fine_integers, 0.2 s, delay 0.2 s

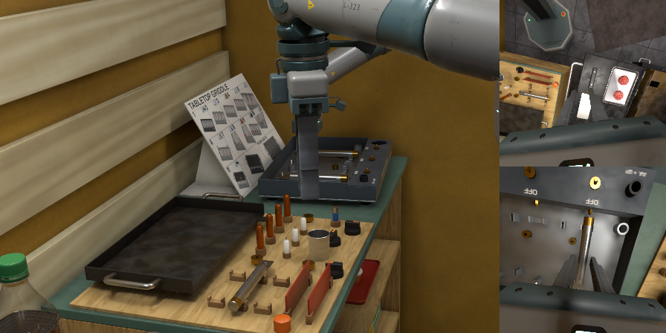R 449 -560 907, 0 0 -100, 31 95 0, 36. L 542 328 1199, 0 0 -100, 0 100 0, 28. Base. Camera 629 1234 1528, -1 -95 -31, -100 3 -6
44869,-55981,90697,4853,31037,-15,3626,54221,32790,119914,-3,31413,72,2757,0,0,0

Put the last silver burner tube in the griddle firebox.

45550,-53632,96869,4994,31002,-6,3626,54204,32805,119919,-4,31415,49,2757,-5,-10,4
